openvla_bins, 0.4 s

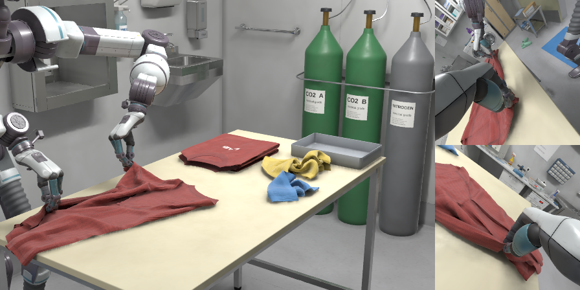R -493 175 1843, 6 97 24, 80 10 -59, 0, tips 18 49 154, 25 66 155, 6 64 154. L -312 57 2144, 16 97 17, 58 -23 78, 0, tips 20 -49 153, 32 -60 154, 6 -63 154. Base. Camera 764, 0 -96 -29

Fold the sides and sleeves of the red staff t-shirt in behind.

122 138 135 128 129 126 0 128 128 128 128 128 128 128 128 128 118 145 141 124 132 122 1 128 128 128 128 128 128 128 128 128 128 128 128
